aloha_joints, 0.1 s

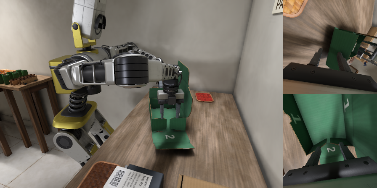R joints 103 34 -110 103 98 -75 -28, 434 -128 83, 1 0 -100, 100 7 1, 60. L joints 97 68 -113 108 126 -50 24, 409 193 77, 4 -66 -75, 5 -75 66, 48. Torso joints 356. Base. Camera 351 -780 465, -7 92 -38, 100 6 -3
[1.685, 1.190, -1.965, 1.891, 2.198, -0.867, 0.420, 0.44, 1.799, 0.602, -1.919, 1.802, 1.703, -1.317, -0.491, 0.54, 0.356, 0.000, 0.000, 0.000]

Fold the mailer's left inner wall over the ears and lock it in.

[1.568, 1.195, -1.914, 1.855, 2.346, -0.804, 0.251, 0.58, 1.785, 0.598, -1.927, 1.798, 1.700, -1.310, -0.488, 0.54, 0.355, 0.000, 0.000, 0.000]
